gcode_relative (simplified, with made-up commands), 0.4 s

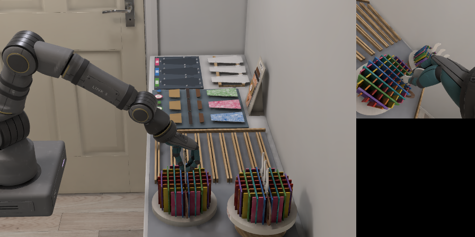R 542 -87 965, 0 0 -100, 100 0 0, 0, tips 12 32 105, 17 44 104, 3 43 103. Base. Camera 491 -1344 1811, 2 87 -49, 100 -3 0

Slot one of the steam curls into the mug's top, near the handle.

G91 G1 X0.5 Y-5.7 Z-4.3 A3.1 B1.6 C2.9 S0.0
